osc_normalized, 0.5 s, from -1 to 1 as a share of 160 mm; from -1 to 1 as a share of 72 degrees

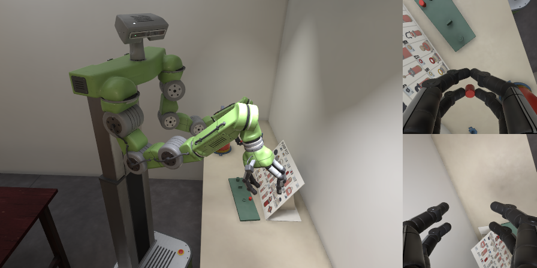R 640 -223 527, 40 -2 -91, -91 7 -40, 64, tips 19 -40 146, 18 40 146, -18 40 146, -18 -40 146. L 406 471 254, 0 0 -100, -98 20 0, 0, tips 18 7 146, 18 -7 146, -18 -14 147, -18 16 146. Base. Camera 664 -906 1086, -31 81 -49, 93 37 2

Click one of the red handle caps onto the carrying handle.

[-0.002, 0.002, 0.001, 0.000, 0.000, 0.000, -0.02, 0.000, 0.000, 0.000, 0.000, 0.000, 0.000, 0.000, 0.000, 0.000, 0.000, 0.000, 0.000, -0.494, 0.526, 0.036, 0.003, 0.001, 0.217, 1.00, 0.000, 0.000, 0.000, 0.000, 0.000, 0.000, 0.000, 0.000, 0.000, 0.000, 0.000, 0.000, 0.000, 0.000, 0.000]
